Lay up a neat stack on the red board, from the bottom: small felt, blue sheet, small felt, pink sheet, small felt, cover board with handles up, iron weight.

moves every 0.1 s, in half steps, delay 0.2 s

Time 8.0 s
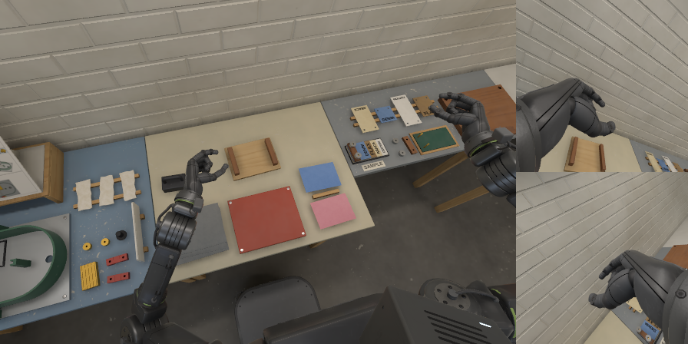C566 R606627351429532563565494576022t513515604i513562605m505537562r492534555l482533550e669627249 L480660327576531557557510419022t513485604i513438605m505463562r492466555l482467550e436695227

R468590520476470470500t500501500i500499500m500500501r500499500l500499500 L469558496470516524500t500499500i499500500m500500501r500500501l500501500e458444489
R468590520476470470500t499491502i499512503m500500502r500500501l500500501 L469560496470516524500t499509502i498488503r500500501l500500501
R468590520476470470500i498516504m500500502 L469560496470516524500
R468590520476470470500 L469560496470516524500
R469590522476470470500 L470558498471516525500
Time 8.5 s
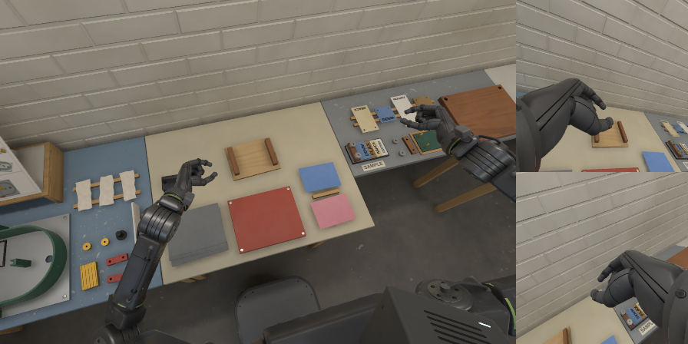C566 R599647355428557539546497589015t513520604i513559605m505537562r492534555l482533550e668630259 L474674326575554540546501411015t513480604i513441605m506463563r492466555l482467550e428685224

R469590522476470470500 L472558496473516524500
R468592520476470470500 L472560496473516524500
R467592519476470470500 L472562496470516524500
R464590518476470470500 L472562496470516524500
R462590519475470468500 L472562496470516524500
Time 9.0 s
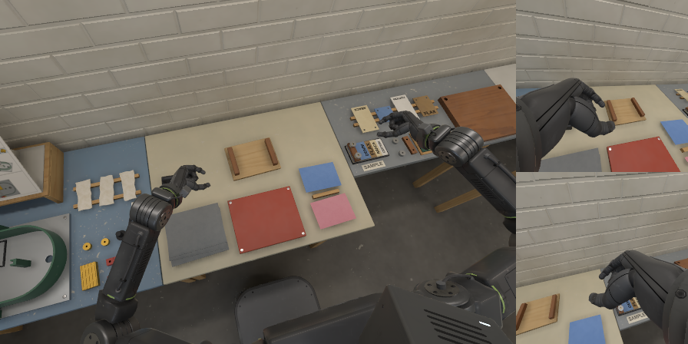C566 R593667359436576513526505596018t513518604i513561605m505537562r492534555l482533550e663655276 L467687326567572518537489408018t513482604i513439605m506463563r492466556l482467550e426680227

R460590518475470468500e442544569 L475562497470516524500e500484533
R461590520476468470500e446522565 L475562497472516523500e498478534
R464592518476470470500e448506561 L475562497472516523500e496472535
R465592520476470470500e446502560 L475562497473516524500e499474536
R466592517478470469500e441498561 L476562496471516525500e502476541
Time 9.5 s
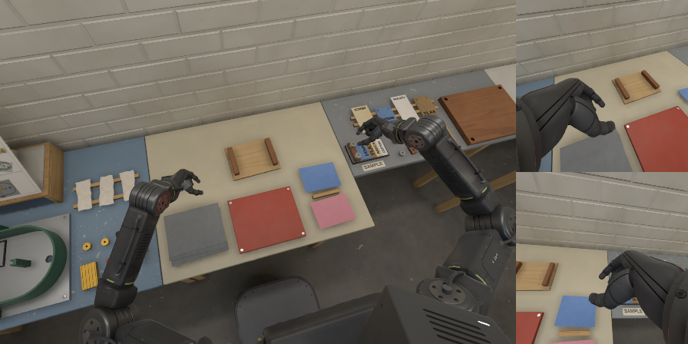C566 R586687363454588486506519598018t513518604i513561605m505537562r492534555l482533550e651665290 L461701325555583494529475408018t513482604i513439605m506463563r492466556l482467550e426677234

R465592520478470469500e437494561 L477562498471516525500e506478543
R467592519478470469500e432492561 L477564498470514524500e509478549
R467594519476470470500e425490561 L476564499472514523500e512482549
R467594519477470472500e417490559 L477564498473516524500e515484550
R466594517479470471500e407492559 L479564497473516524500e519486552
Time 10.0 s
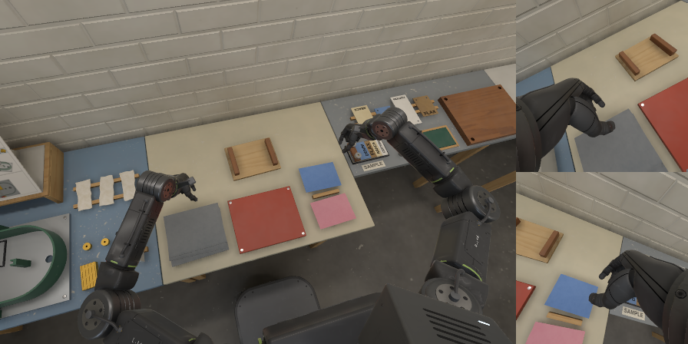C566 R580707367480591463491536593018t513518604i513561605m505537562r492534555l482533550e638664302 L456715324539587470524459412018t513482604i513439605m506463563r492466556l482467550e427672242

R467594516479470471500e393494555 L480566498473516524500e523488556
R469596515479472471500e381498551 L481568500472516523500e529490557
R470600516482478476500e379504541 L482572497477512519500e527490551
R472602515489484483500e383522528 L482574497483510515500e524492542
R479592511e404532513 L485566495e514494529
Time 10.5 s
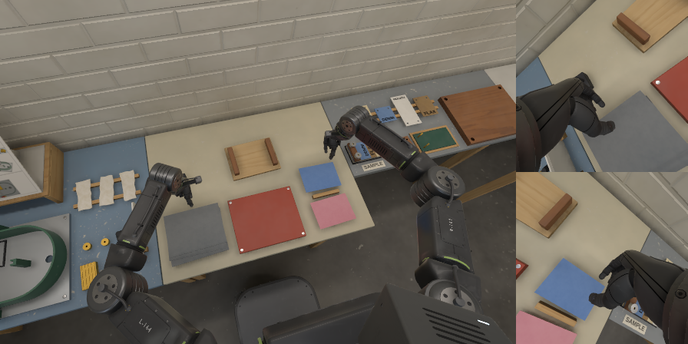C566 R574727370507584446482554582018t513518604i513561605m505537562r492534555l482533550e617663313 L451729323520584449522446419018t513482604i513439605m506463563r492466556l482467550e431670253

R486576504500496496500 L490554495e512496523
R494548499 L495532496499500503500
hold
hold
L502500499
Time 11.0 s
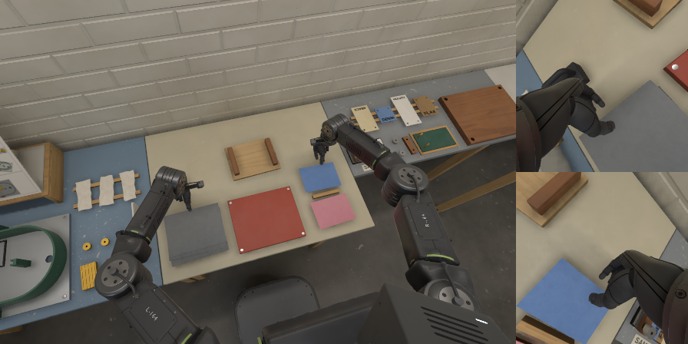C566 R571742372513582445481557580018t513518604i513561605m505537562r492534555l482533550e604668315 L448740323516582446522443421018t513482604i513439605m506463563r492466556l482467550e433669257

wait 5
L502496496
R501496494
hold
hold
hold
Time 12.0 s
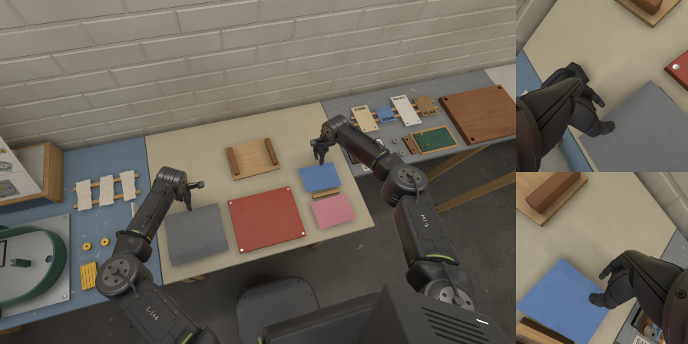C566 R571742372513582445481557580018t513518604i513561605m505537562r492534555l482533550e604668315 L449740323516582446522443421018t513482604i513439605m506463563r492466556l482467550e433669256

L501498497
hold
L501500497
L501510497
L502522496
L501530494
L501532490
L501528483
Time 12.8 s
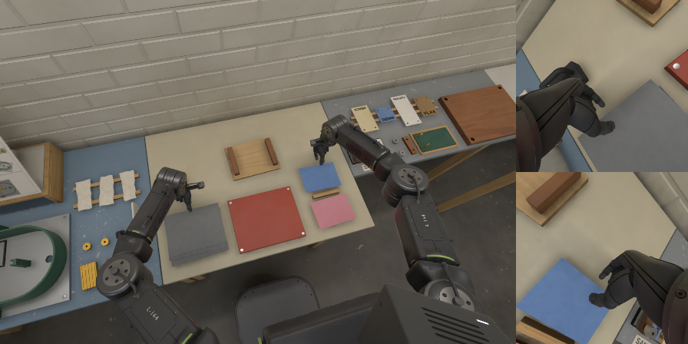C566 R571742372513582445481557580018t513518604i513561605m505537562r492534555l482533550e605668315 L449742323516582446522443421018t513482604i513439605m506463563r492466556l482467550e434670257

L503522475
L505514471
L506506468
L507498477
L503490486
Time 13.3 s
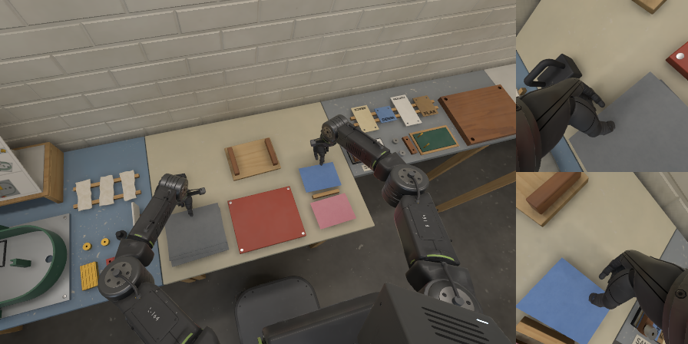C566 R571742372513582445481557580018t513518604i513561605m505537562r492534555l482533550e605668315 L449747319515583446522444421018t513482604i513439605m506463563r492466556l482467550e433672254

L503480493
L502472496
hold
L501486497
hold
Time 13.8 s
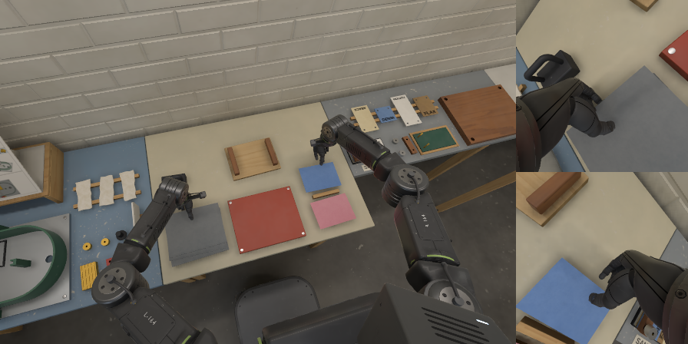C566 R571742372513582445481557580018t513518604i513561605m505537562r492534555l482533550e604668315 L450745317515583446522444421018t513482604i513439605m506463563r492466556l482467550e431670252

hold
hold
L502498499t500497500i500503500
L500496500t500495500i500505500
Lt500495500i500506500
L500496500t500496500i500506500
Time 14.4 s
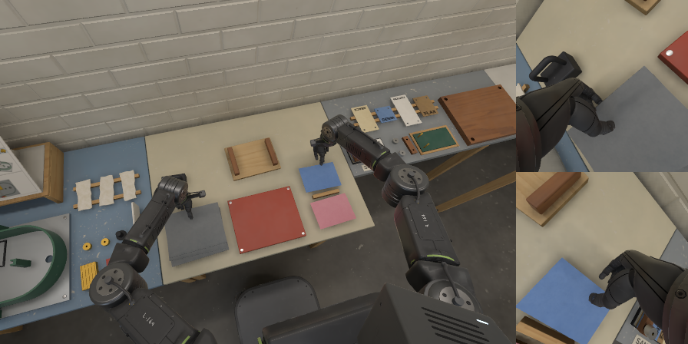C566 R571742372513582445481557580018t513518604i513561605m505537562r492534555l482533550e604668315 L450743317516582446522443421015t513480604i513441606m506463563r492466556l482467550e431670252

L501496502t500496500i500506500
L501494502i501506500
Lt500496500i501506500
L500494500t500496500i501506500
L500496500t500496500i501506500
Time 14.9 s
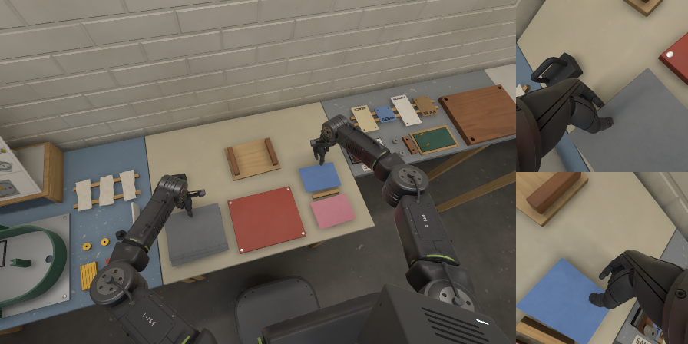C566 R571742372513582445481557580018t513518604i513561605m505537562r492534555l482533550e604668315 L449743317516582446522443421005t513474604i513450606m506463563r492466556l482467550e431670252

L500496500t500496500i501506499
L501496502t500496500i501507498
L501494502t500495500
Lt499494500
L500492500t500494500
